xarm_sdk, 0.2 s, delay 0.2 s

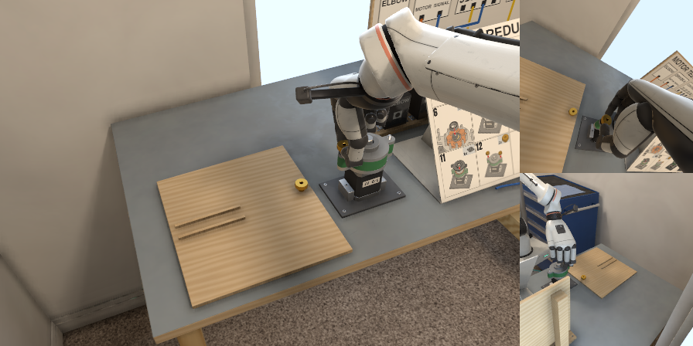R 564 -110 121, 0 -1 -100, 88 -48 0, 7, tips 24 46 155, 25 87 158, 9 61 105, -14 57 94, -30 56 85. Camera 107 315 635, 65 -35 -67, -53 -85 -7
arm.set_servo_cartesian([564.3, -110.4, 121.4, 179.8, 0.3, 61.5])
arm.set_gripper_position(44)
arm.move_thumb(24.1, 45.8, 155.5)
arm.move_index(24.9, 86.8, 157.9)
arm.move_middle(8.7, 61.5, 105.3)
arm.move_ring(-13.8, 57.2, 94.2)
arm.move_little(-30.0, 55.6, 84.8)

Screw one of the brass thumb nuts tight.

arm.set_servo_cartesian([564.8, -110.6, 121.3, 179.5, 0.0, 59.9])
arm.set_gripper_position(0)
arm.move_thumb(27.4, 67.8, 144.3)
arm.move_index(29.1, 67.1, 145.2)
arm.move_middle(8.8, 61.6, 97.7)
arm.move_ring(-13.8, 57.2, 87.9)
arm.move_little(-29.2, 56.7, 78.7)
